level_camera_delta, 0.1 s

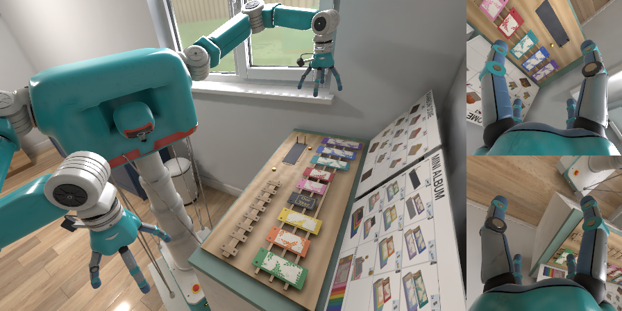R -257 399 255, 0 100 0, 80 0 60, 126, tips 0 -73 123, 72 0 123, 0 72 123, -72 0 123. L 293 292 840, -1 100 1, -89 -1 45, 126, tips 0 73 123, 73 0 123, 0 -73 123, -73 0 123. Base. Camera 611, -7 56 83, 99 13 0

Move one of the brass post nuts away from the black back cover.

R500500500 L501523499500500500500 B500500500
